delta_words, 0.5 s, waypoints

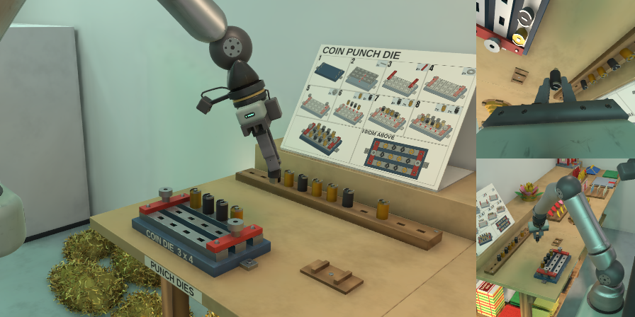R 71 262 835, 37 93 -6, 16 0 99, 22. Base. Camera 405, 0 29 96, 100 -1 0

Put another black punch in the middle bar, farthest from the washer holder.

R left 160 down 26 away 3 tipaway 0 close 22 B500500500
